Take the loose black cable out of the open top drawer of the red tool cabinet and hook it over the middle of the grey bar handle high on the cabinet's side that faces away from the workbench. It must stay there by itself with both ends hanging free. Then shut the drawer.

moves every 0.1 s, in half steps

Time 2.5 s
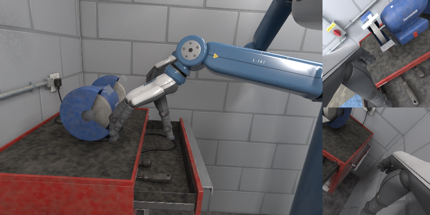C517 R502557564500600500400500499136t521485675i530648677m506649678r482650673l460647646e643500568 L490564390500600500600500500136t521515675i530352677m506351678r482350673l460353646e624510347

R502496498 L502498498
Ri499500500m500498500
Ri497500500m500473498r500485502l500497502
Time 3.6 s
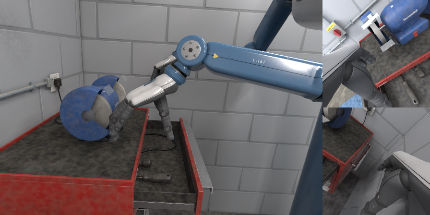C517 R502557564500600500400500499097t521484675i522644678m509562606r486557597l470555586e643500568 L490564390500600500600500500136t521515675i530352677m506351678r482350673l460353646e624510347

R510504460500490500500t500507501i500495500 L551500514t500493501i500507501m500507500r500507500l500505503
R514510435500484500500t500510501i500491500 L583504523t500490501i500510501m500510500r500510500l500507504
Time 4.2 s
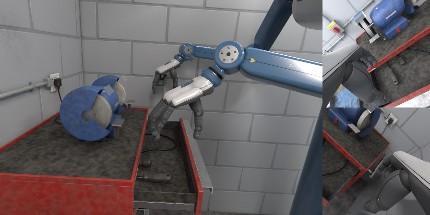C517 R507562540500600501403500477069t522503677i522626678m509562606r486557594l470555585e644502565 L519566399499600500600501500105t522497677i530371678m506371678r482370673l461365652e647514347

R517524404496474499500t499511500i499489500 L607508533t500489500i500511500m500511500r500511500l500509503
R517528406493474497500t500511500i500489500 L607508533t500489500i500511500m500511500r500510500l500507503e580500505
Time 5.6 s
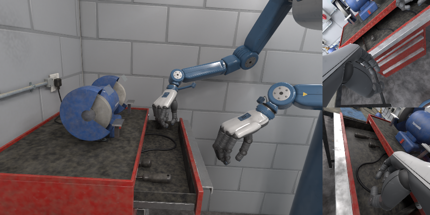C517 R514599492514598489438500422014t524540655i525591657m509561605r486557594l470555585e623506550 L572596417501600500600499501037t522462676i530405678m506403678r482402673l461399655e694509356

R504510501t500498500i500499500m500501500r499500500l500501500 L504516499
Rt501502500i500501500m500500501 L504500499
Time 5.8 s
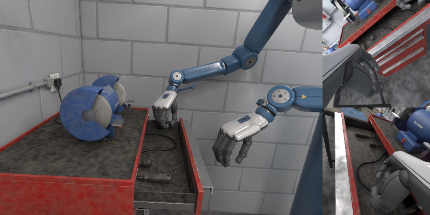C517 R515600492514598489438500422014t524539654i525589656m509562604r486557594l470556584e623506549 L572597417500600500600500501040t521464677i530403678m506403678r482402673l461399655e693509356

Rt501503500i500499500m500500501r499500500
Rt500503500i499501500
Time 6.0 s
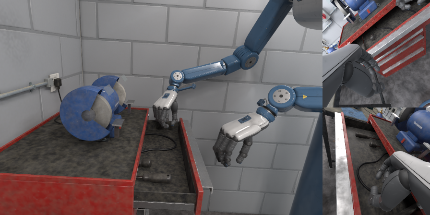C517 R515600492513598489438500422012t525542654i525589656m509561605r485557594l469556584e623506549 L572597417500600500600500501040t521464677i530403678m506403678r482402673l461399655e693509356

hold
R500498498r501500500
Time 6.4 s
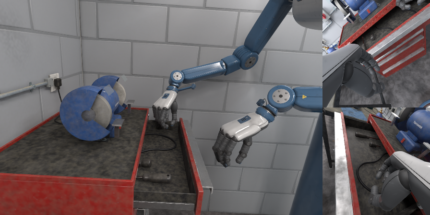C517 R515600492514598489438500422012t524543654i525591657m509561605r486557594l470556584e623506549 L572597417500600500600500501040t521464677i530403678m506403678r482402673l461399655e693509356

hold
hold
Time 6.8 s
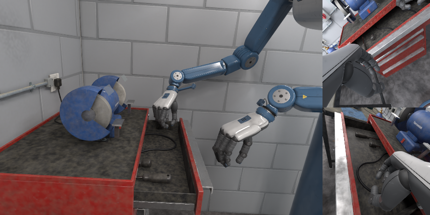C517 R515600492513599489438500422012t524543654i525591657m509561605r486557594l470556584e623506549 L572597417500600500600500501040t521464677i530403678m506403678r482402673l461399655e693509355

R504544499500498500500
R506556499500496500500
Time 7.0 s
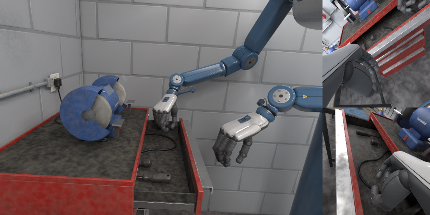C517 R515605492514598489438500421012t524543654i525591657m509561605r486557594l470556584e622506547 L572597417500600500600500501040t521464677i530403678m506403678r482402673l461399655e693509355

R504556499
R506550499
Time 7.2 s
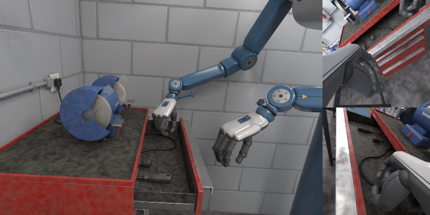C517 R515613493514598489439500421012t524543654i525591657m509561605r486557594l470556584e619507544 L572597417500600500600500501040t521464677i530403678m506403678r482402673l461399655e693509356

R506540499
R504526499
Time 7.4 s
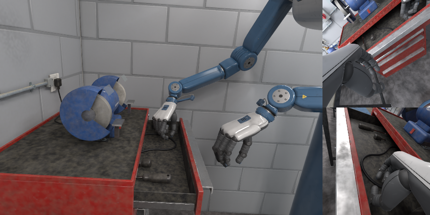C517 R515616492514598489439500421012t524543654i525591657m509561605r486557594l470556584e618507542 L572597417500600500600500501040t521464677i530403678m506403678r482402673l461399655e693509356

R504518499
R504508497
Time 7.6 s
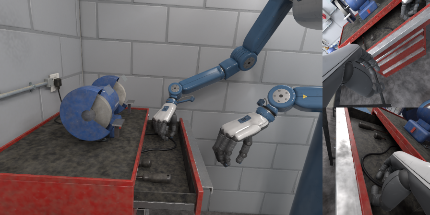C517 R515617492514598489439500421012t524543654i525590656m509561605r486557594l470556584e617507541 L572597417500600500600500501040t521464677i530403678m506403678r482402673l461399655e693509356

R504506499
R504506499500498500500t500500501
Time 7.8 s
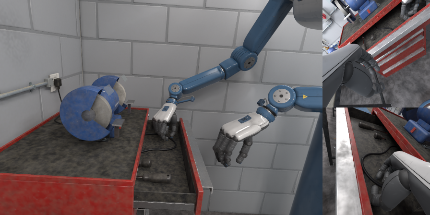C517 R515617492513599489439500421012t524543654i525590656m509561605r486557594l470556584e617507541 L572597417500600500600500501040t521464677i530403678m506403678r482402673l461399655e693509356

Ri500501501
hold
Rt500501501i500500501
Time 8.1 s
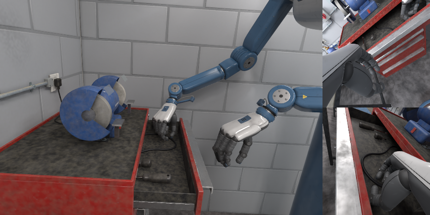C517 R515617493513599489440499420012t525543654i525590656m509561605r486557594l470556584e617507541 L572597417500600500600500501040t521464677i530403678m506403678r482402673l461399655e693509356

Rt499504501i500496501
hold
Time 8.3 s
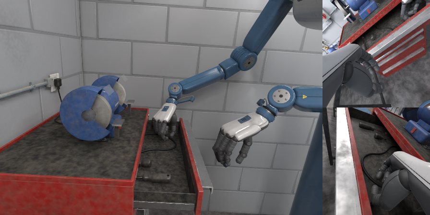C517 R515617492513599489440499420009t525545654i525588656m509561605r486557594l470556584e617507541 L572597417500600500600500501040t521464677i530403678m506403678r482402673l461399655e693509356

Ri500496501
Rt500502501i500496501
Rt500502501i500496501
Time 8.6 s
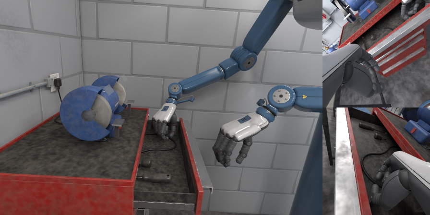C517 R515617492513599489440499420006t524546654i525586656m509561605r486557594l470556584e617507541 L572597417500600500600500501040t521464677i530403678m506403678r482402673l461399655e693509356

Rt500502501i500495501
Rt500503500i501495500
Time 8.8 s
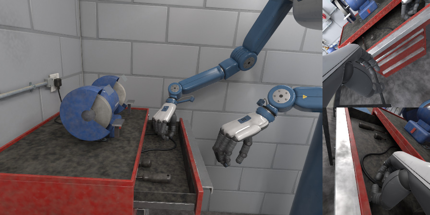C517 R515617492513599489440499420003t525548654i525583656m509561605r486557594l470556584e617507541 L572597417500600500600500501040t521464677i530403678m506403678r482402673l461399655e693509356

Ri501495500
Rt500503501i501495501
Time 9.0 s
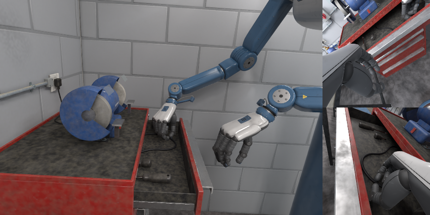C517 R515617492513599489440499420000t525549654i526580656m509561605r486557594l470556584e617507541 L572597417500600500600500501040t521464677i530403678m506403678r482402673l461399655e693509356

Rt500503501i500496501
Ri500496501
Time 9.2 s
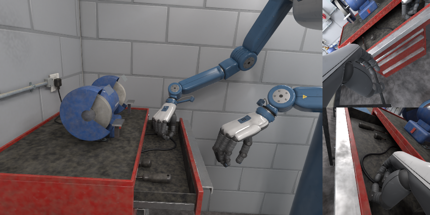C517 R515617492513599489440499420000t525550654i527579657m509561605r486557594l470556584e617507541 L572597417500600500600500501040t521464677i530403678m506403678r482402673l461399655e693509356

Rt500504500i500495500
Rt499500500i500499499
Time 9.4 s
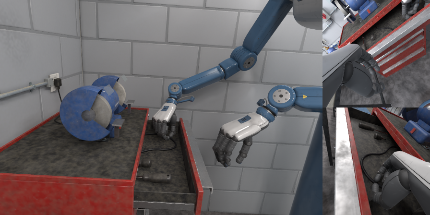C517 R515617492513599489440499420000t524550655i526578657m509561605r486557594l470556584e617507541 L572597417500600500600500501040t521464677i530403678m506403678r482402673l461399655e693509355

Rt500503499i500497498m500501499r500500499l501500499
Rt501505498i501494497m500500496r500500496l501500496
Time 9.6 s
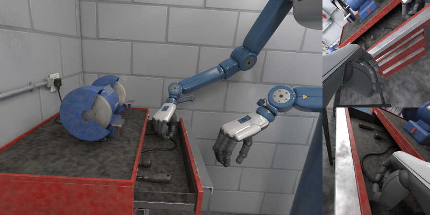C517 R515617492513599489440499420000t524550654i526578657m509562605r486557594l470556584e617507541 L572597417500600500600500501040t521464677i530403678m506403678r482402673l461399655e693509355

Rt501507498i501493497m500500495
R506494501m500500495r500500496l501501496
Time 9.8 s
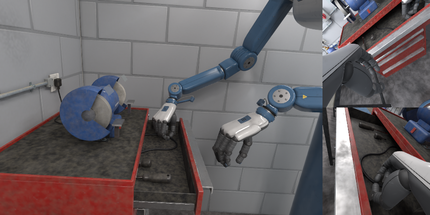C517 R515617492513599489440499420000t524551654i526577656m509562601r486557590l470556581e617507541 L572597417500600500600500501040t521464677i530403678m506403678r482402673l461399655e693509355

R506478501m500500495r500500496l501501496
R504458499m500500496r499500496
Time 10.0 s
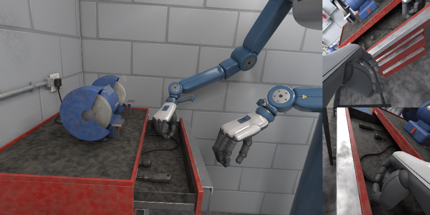C517 R516616493514598489440500420000t524551654i526577657m509562598r486557588l470557579e618507542 L572597417500600500600500501040t521464677i530403678m506403678r482402673l461399655e693509355

R502442498500504500500m500500496r499501496l500501497
R500430500500512500500m500500496r500501496l500501497
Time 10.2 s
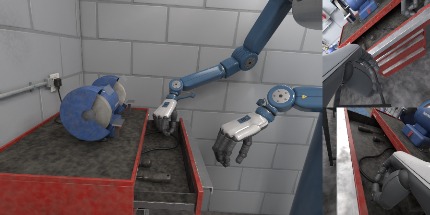C517 R515610493513599489439500421000t524551654i526577657m509562596r486557586l470557577e621507545 L572597417500600500600500501040t521464677i530403678m506403678r482402673l461399655e693509355

R500422500498518500500m500500496r500501496l500501497
R498418500496526501500m500500496r500501496l500501497
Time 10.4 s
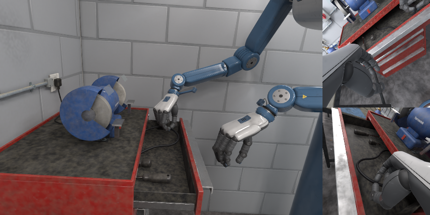C517 R515604493512599489435500424000t524552654i526577657m509562594r486558584l470558576e625507549 L572597417500600500600500501040t521464677i530403678m506403678r482402673l461399655e693509355

R498418500494534499500i501493497m500501497l500501497
R498420500494536499500m500501497r499502498
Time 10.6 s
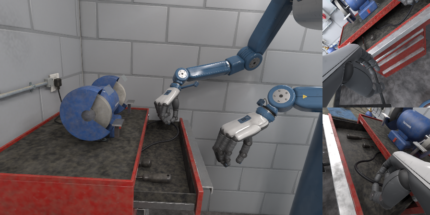C517 R515595493511598486427498431000t524552654i526577657m509562591r486558581l469559574e631507551 L572597417500600500600500501040t521464677i530403678m506403678r482402673l461399655e693509355

R494418501496538501500m500502498e548510496
R494418501496538501500r499502499e546514484
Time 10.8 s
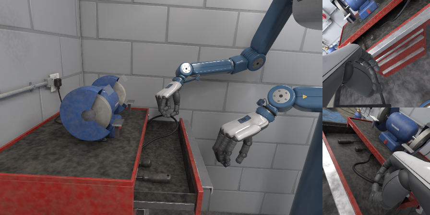C517 R514585493508598482416496445000t524551654i526577657m509563589r486559580l469559572e637508552 L572597417500600500600500501040t521464677i530403678m506403678r482402673l461399655e693509355

R496414501496536501500t501506498r500502499
R495412505498536502500
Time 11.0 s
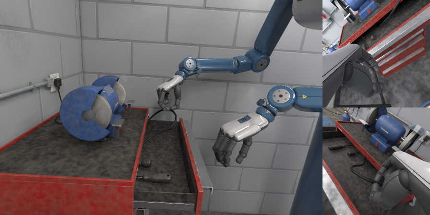C517 R513576493505598479410495457000t524551654i526577657m509564589r486560580l469559572e642509550 L572597417500600500600500501040t521464677i530403678m506403678r482402673l461399655e693509355

R493408507498538502500
R493406509498538500500t501507497
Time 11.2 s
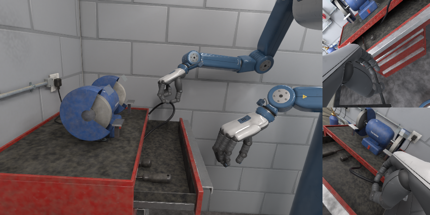C517 R512566494501597478405494471000t524551655i526577657m509564589r486561579l469559572e646511547 L572597417500600500600500501040t521464677i530403678m506403678r482402673l461399655e693509355

R492404511498536502500e516518451
R490402512498536502500
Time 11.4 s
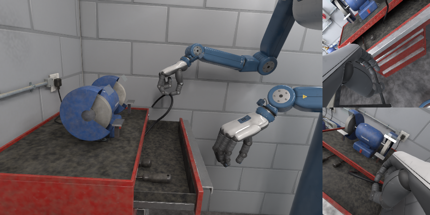C517 R511558495498597477402493481000t524552655i526577657m509564589r486561579l469559572e649512542 L572597417500600500600500501040t521464677i530403678m506403678r482402673l461399655e693509355

R490400512500536502500
R490400514500536500500
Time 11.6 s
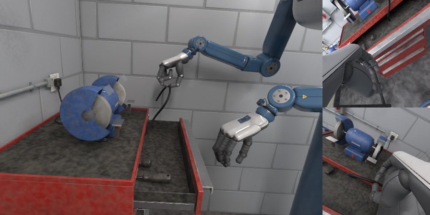C517 R510548496493597476401492495000t524552655i526577657m509564589r486561579l469559572e650514537 L572597417500600500600500501040t521464677i530403678m506403678r482402673l461399655e693509355

R490400514500538500500
R488402514500536502500e466502479
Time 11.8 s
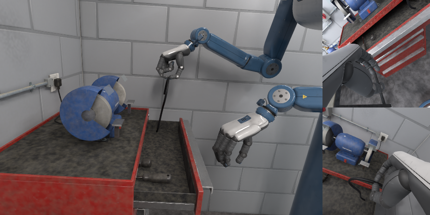C517 R509538498490597477401491508000t524552655i526577657m509564589r486561579l469559572e648516531 L572597417500600500600500501040t521464677i530403678m506403678r482402673l461399655e693509355

R490406512500534502500e457498499
R492414513500530500500e452494514
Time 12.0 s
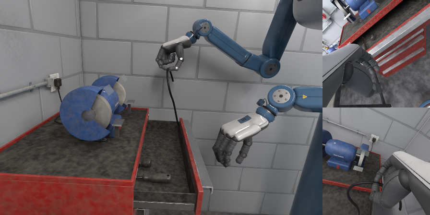C517 R507525500484596478404490525000t524552655i526577657m509564589r486561579l469559572e645515531 L572597417500600500600500501040t521464677i530403678m506403678r482402673l461399655e693509355

R492424511500526500500e451494510
R493436507500522500500e455494495
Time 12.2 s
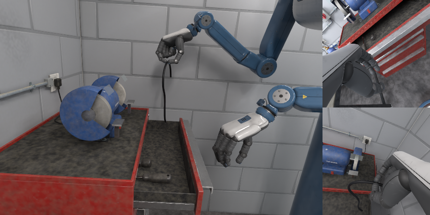C517 R506519502482596479406490533000t524552655i526577657m509564589r486561579l469559572e641515532 L572597417500600500600500501040t521464677i530403678m506403678r482402673l461399655e693509355

R495450505500518500500
R498470502
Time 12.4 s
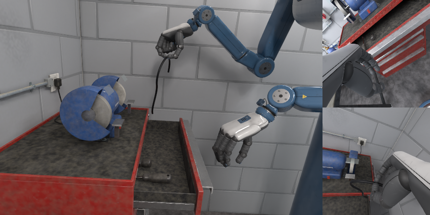C517 R505512503480596480410489541000t524552655i526577657m509564589r486561579l469559572e637515530 L572597417500600500600500501040t521464677i530403678m506403678r482402673l461399655e693509356

hold
hold
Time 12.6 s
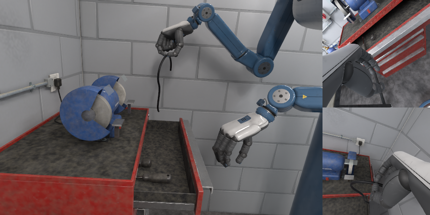C517 R505510503480596481410489542000t524552655i526577657m509564589r486561579l469559572e636515530 L572597417500600500600500501040t521464677i530403678m506403678r482402673l461399655e693509356

R502498500500500500500
hold
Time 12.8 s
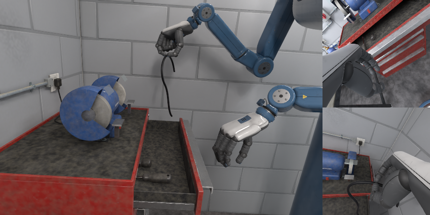C517 R505510503480596481410490542000t524552655i526577657m509564589r486561579l469559572e636515529 L572597417500600500600500501040t521464677i530403678m506403678r482402673l461399655e693509356

hold
R504498497
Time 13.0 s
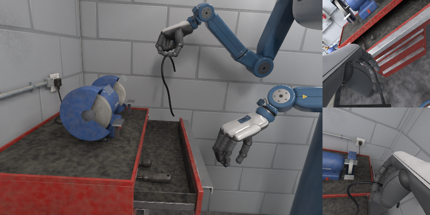C517 R505510503480596481410490542000t524552655i526577657m509564589r486561579l469559572e636515529 L572597417500600500600500501040t521464677i530403678m506403678r482402673l461399655e693509356

hold
hold
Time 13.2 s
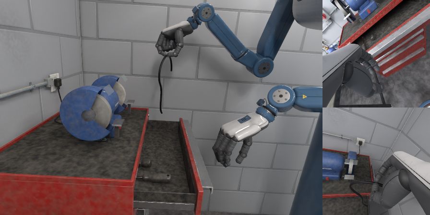C517 R505510503480596481410490542000t524552655i526577657m509564589r486561579l469559572e636515529 L572597417500600500600500501040t521464677i530403678m506403678r482402673l461399655e693509356

hold
hold
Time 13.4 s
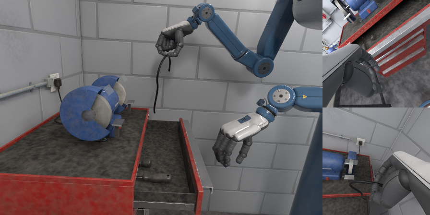C517 R505510503480596481410490542000t524552655i526577657m509564589r486561579l469559572e636515529 L572597417500600500600500501040t521464677i530403678m506403678r482402673l461399655e693509356

hold
hold
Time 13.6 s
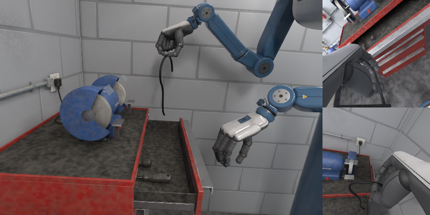C517 R505510503480596481410490542000t524552655i526577657m509564589r486561579l469559572e636515529 L572597417500600500600500501040t521464677i530403678m506403678r482402673l461399655e693509356

hold
hold
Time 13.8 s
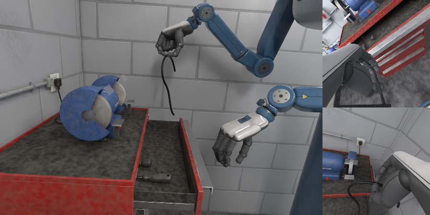C517 R505510503480596481410490542000t524552655i526577657m509564589r486561579l469559572e636515529 L572597417500600500600500501040t521464677i530403678m506403678r482402673l461399655e693509356

hold
hold
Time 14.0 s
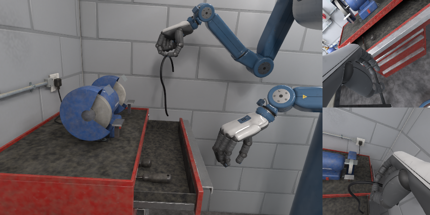C517 R505510503480596481410490542000t524552655i526577657m509564589r486561579l469559572e636515529 L572597417500600500600500501040t521464677i530403678m506403678r482402673l461399655e693509356

hold
hold
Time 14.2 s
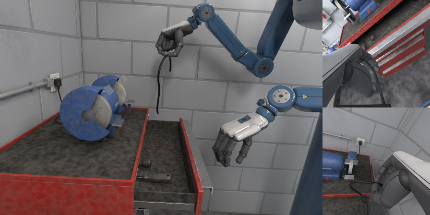C517 R505510503480596481410490542000t524552655i526577657m509564589r486561579l469559572e636515529 L572597417500600500600500501040t521464677i530403678m506403678r482402673l461399655e693509356

hold
hold
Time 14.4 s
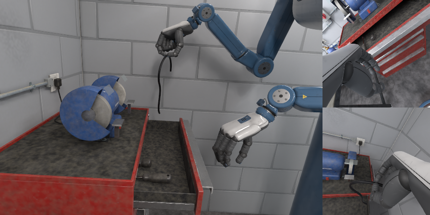C517 R505510503480596481410490542000t524552655i526577657m509564589r486561579l469559572e636515529 L572597417500600500600500501040t521464677i530403678m506403678r482402673l461399655e693509356

hold
hold
